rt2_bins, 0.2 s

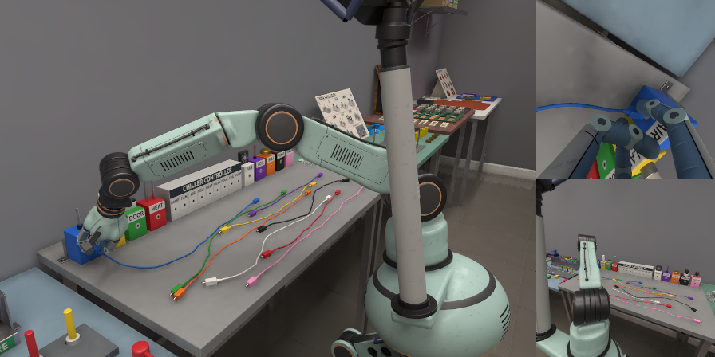R 557 474 858, 48 1 -88, 88 0 48, 32, tips 0 28 102, 12 17 149, -22 7 146. Base. Camera -253 933 1354, 53 -77 -34, -82 -57 1

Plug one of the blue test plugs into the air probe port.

0 128 128 128 128 128 128 204 128 128 128 128 127 127 128 128 128 128 128 128
